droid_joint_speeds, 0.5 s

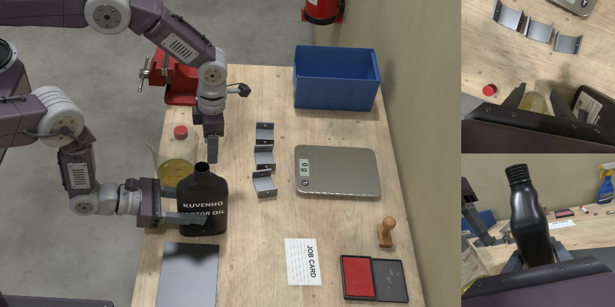R joints -41 100 83 -148 76 1, 534 51 80, 95 15 -28, 16 -99 0, 57. L joints 4 78 56 0 46 5, 549 223 100, -1 0 -100, 17 -99 0, 60. Torso joints 919. Camera 615 -766 1145, -1 68 -73, 100 5 3

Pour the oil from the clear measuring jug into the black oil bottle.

[0.00, 0.00, 0.00, 0.00, 0.00, 0.00, 0.57, 0.00, 0.07, -0.06, 0.00, -0.02, 0.00, 0.94, 0.000]
